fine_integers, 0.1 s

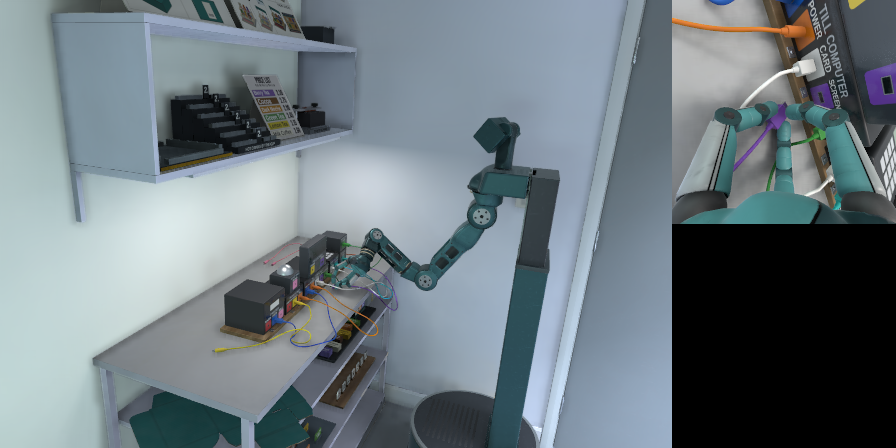R 587 175 867, 65 39 -65, 67 -71 24, 15, tips 0 -17 152, 10 6 149, -16 9 152. Base. Camera -74 1833 1671, 36 -89 -30, -92 -39 4
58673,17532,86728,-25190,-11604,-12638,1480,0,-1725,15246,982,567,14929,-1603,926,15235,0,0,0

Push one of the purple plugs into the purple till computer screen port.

59157,17634,88449,-25139,-11634,-12717,0,0,-1226,15096,1083,575,14996,-951,574,14984,8,0,5
